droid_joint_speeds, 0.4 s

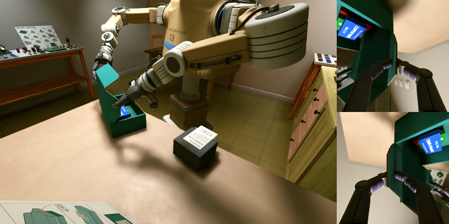R joints 91 52 -109 113 -21 -12 0, 476 -147 174, 49 60 -63, -78 63 0, 0, tips 0 -6 145, 0 9 146. L joints 90 54 -111 123 -19 -28 7, 459 152 174, 59 -52 -61, 66 75 0, 0, tips 0 7 144, 0 -6 145. Torso joints 546. Base. Camera 543 675 465, -42 -73 -54, -87 49 2

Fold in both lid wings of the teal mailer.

[-0.21, -0.22, 0.00, 0.52, 0.07, -1.34, 0.56, 1.00, 0.000, 0.008, -0.007, 0.000, -0.011, -0.012, -0.25, -0.45, -0.04, 0.30, 0.19, -1.30, 0.41, 1.00, 0.000, 0.000, 0.000, 0.000, 0.000, 0.000, 0.002, 0.000, 0.000, 0.000]
